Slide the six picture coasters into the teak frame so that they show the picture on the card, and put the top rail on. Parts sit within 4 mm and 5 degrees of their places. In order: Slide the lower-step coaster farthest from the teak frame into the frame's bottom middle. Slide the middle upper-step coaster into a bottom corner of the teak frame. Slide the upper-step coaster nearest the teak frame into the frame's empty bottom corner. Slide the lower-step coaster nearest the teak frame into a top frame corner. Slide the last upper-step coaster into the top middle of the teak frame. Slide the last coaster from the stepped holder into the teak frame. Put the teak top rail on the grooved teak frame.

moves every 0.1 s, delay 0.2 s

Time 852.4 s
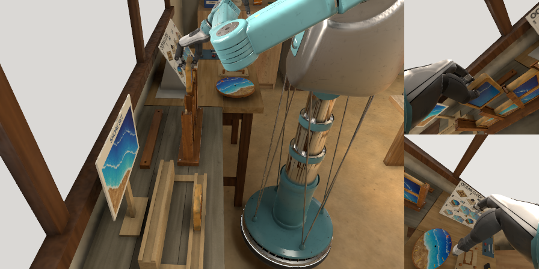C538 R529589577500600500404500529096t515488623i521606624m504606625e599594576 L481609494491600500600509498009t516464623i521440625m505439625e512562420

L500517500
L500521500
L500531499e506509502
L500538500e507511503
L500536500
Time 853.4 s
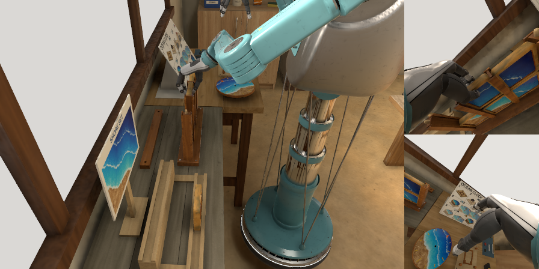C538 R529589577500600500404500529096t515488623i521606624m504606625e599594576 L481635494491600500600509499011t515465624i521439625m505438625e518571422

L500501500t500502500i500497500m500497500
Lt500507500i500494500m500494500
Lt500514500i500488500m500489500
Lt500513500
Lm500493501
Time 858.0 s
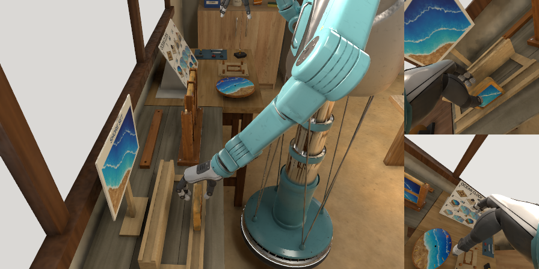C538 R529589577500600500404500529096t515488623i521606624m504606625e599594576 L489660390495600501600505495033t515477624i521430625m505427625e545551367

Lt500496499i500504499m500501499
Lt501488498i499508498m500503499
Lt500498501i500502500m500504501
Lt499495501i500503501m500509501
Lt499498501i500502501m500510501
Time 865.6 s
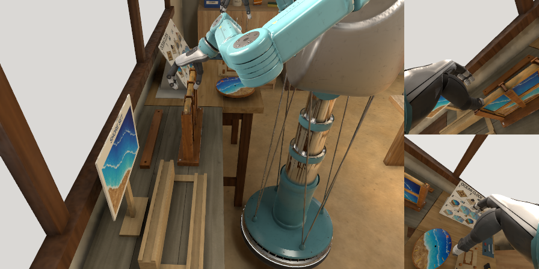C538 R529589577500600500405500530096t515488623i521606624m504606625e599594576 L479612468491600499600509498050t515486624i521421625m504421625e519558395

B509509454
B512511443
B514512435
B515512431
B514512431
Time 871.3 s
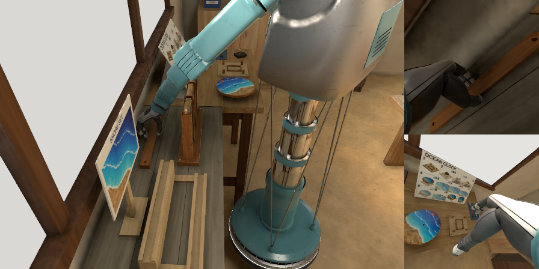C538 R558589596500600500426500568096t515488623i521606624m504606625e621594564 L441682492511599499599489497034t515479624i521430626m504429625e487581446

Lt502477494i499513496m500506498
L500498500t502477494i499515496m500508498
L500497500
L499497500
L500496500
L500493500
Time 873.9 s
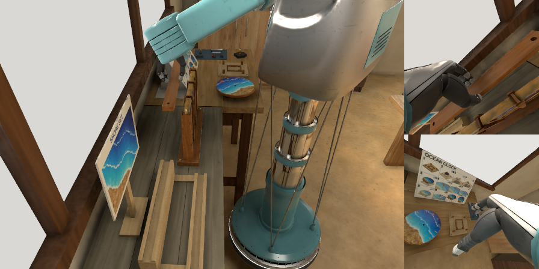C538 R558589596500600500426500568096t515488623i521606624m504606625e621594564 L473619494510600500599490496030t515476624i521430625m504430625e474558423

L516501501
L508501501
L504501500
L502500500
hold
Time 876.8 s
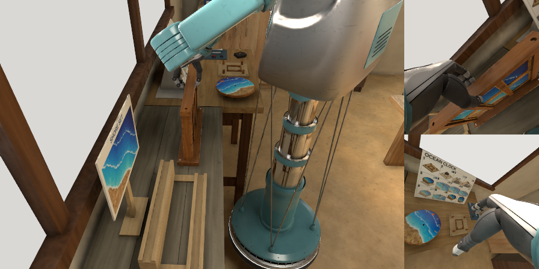C538 R558589596500600500426500568096t515488623i521606624m504606625e621594564 L481625494509600499599491495045t515483624i521423625m504423625e477564426

Li500498500
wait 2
L500501500
L500497500
L500489500
L500481500
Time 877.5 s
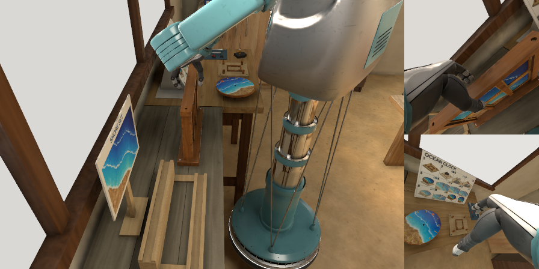C538 R558589596500600500426500568096t515488623i521606624m504606625e621594564 L481625494509600499599490495060t515491624i521416625m504416625e476564426

L500476500
L500468500e492487502
L500457500e490483504
L500452500e491482505
L500455500e491482505
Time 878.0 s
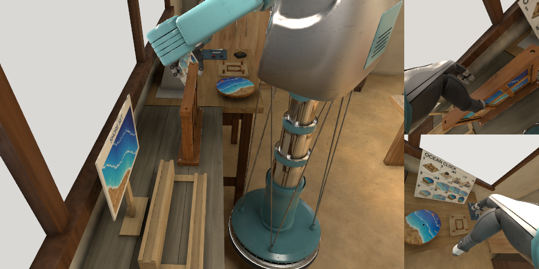C538 R558589596500600500426500568096t515488623i521606624m504606625e621594564 L481607494509600500599491495060t515491624i521416625m504416625e473558426

L500466500e492482507
L500478500e493485505
L500487500e496489504
L500494500e497492502
L500497500e498495502
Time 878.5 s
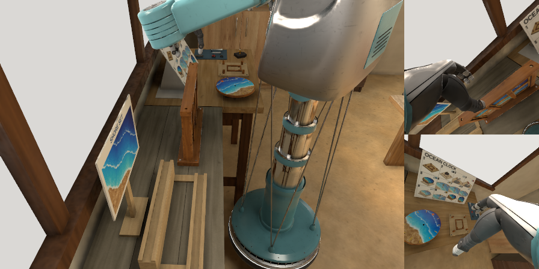C538 R558589596500600500426500568096t515488623i521606624m504606625e621594564 L481593494509600499599491495060t515491624i521416625m504416625e470550428

Le499498501
hold
hold
hold
hold
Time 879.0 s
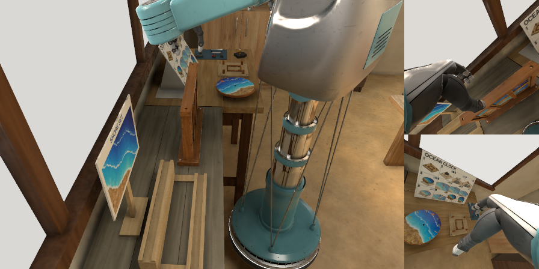C538 R558589596500600500426500568096t515488623i521606624m504606625e621594564 L481593494509600499599491495060t515491624i521416625m504416625e469549429

hold
hold
hold
hold
hold
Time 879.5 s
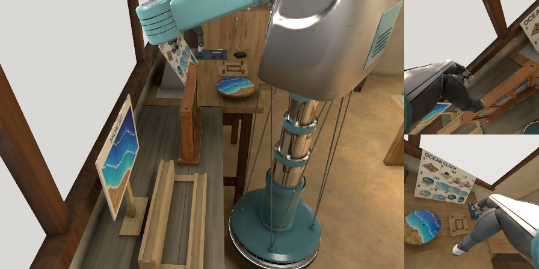C538 R558589596500600500426500568096t515488623i521606624m504606625e621594564 L481593494509600499599491495060t515491624i521416625m504416625e469549429

done
